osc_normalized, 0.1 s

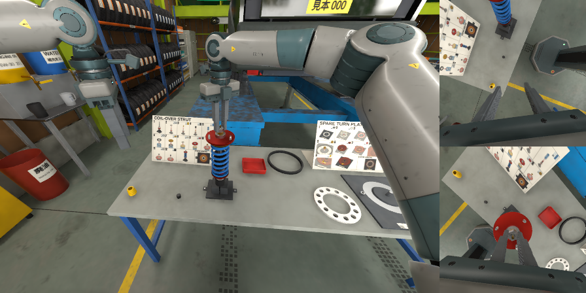R 650 0 385, 0 0 -100, 53 -85 0, 23. L 507 281 428, 0 0 -100, -90 -44 0, 62. Base. Head 0 36. Camera 144 2 663, 81 0 -59, 0 -100 0

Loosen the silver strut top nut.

[0.000, 0.000, 0.000, 0.000, 0.000, 0.335, 1.00, 0.000, 0.000, 0.000, 0.000, 0.000, 0.000, 0.03, 0.000, 0.000, 0.000, 0.000, 0.000]
